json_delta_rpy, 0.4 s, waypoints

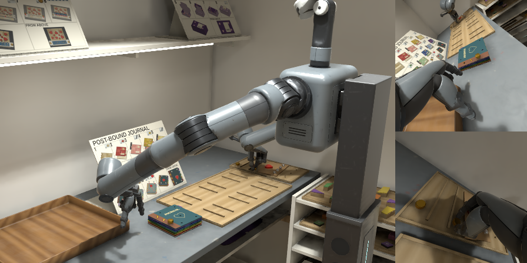R 497 -467 25, 1 -4 -100, -21 -98 4, 6, tips 16 29 124, 25 59 125, 6 43 72, -13 40 64. L 495 400 89, 0 0 -100, -25 97 0, 65, tips 17 9 123, 29 -101 125, 6 -44 75, -13 -40 66. Base. Camera -516 1480 806, 55 -79 -27, -82 -58 3

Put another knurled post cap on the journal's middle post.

{"right": {"position": {"x": -1.0, "y": -0.7, "z": 3.4}, "rotation": {"roll": -0.2, "pitch": 0.0, "yaw": 0.0}, "grip": 0.00, "thumb": {"thumb_x": 1.4, "thumb_y": 11.6, "thumb_z": -2.9}, "index": {"index_x": -0.9, "index_y": -9.5, "index_z": -3.3}, "middle": {"middle_x": 0.0, "middle_y": 0.0, "middle_z": -4.0}, "ring": {"ring_x": 0.0, "ring_y": 0.0, "ring_z": -3.7}}, "left": {"position": {"x": 0.4, "y": -0.5, "z": 0.1}, "rotation": {"roll": 0.0, "pitch": 0.1, "yaw": 0.5}, "thumb": {"thumb_x": 0.1, "thumb_y": 0.0, "thumb_z": 0.0}, "index": {"index_x": 0.5, "index_y": -0.1, "index_z": 0.3}, "middle": {"middle_x": 0.0, "middle_y": 0.0, "middle_z": 0.1}, "ring": {"ring_x": 0.0, "ring_y": 0.0, "ring_z": 0.1}}, "base": {"forward": -0.1, "left": 0.0, "turn_left": 0.0}}
